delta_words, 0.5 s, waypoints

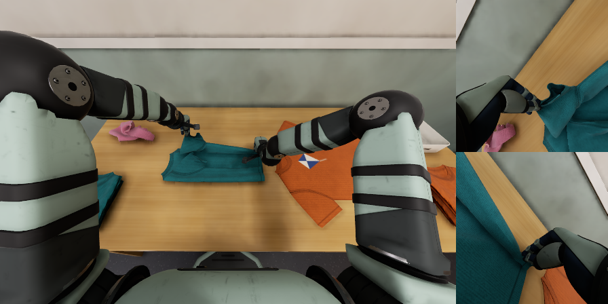R 133 558 447, 0 96 28, 0 -28 96, 0, tips 11 35 103, 18 38 104, 3 41 106, -11 38 102. L -171 463 461, 0 100 0, -1 0 -100, 0, tips 9 -34 105, 15 -41 105, 2 -44 107, -11 -38 102. Base. Head 0 52. Camera 584, 0 79 61, 100 0 0

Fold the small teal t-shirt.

R right 0t510538472i496476484m502485491r500500500 L up 15 away 39 open 1t506478492i502510496m502509495r500499500 B500500500
